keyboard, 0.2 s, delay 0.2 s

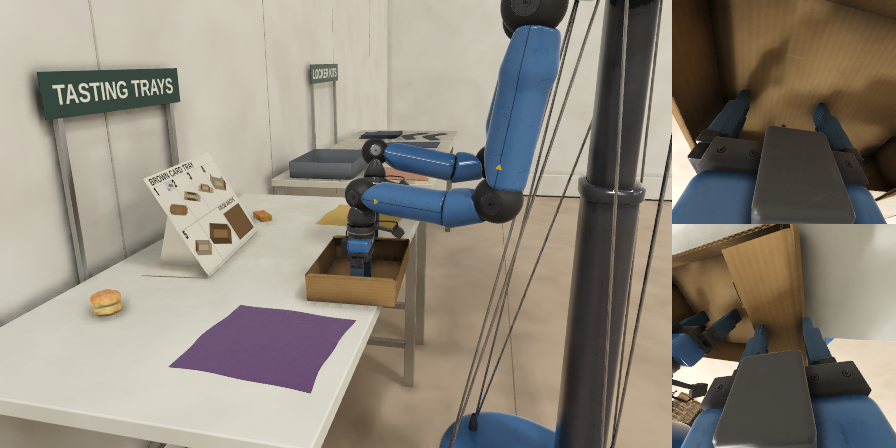R 85 448 1423, -7 96 -29, 22 29 93, 50. L 50 516 1236, 0 100 0, 23 0 97, 93. Base. Camera 531, -1 28 96, 100 2 0

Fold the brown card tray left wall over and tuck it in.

R> f6 s1 i5 l1 z3
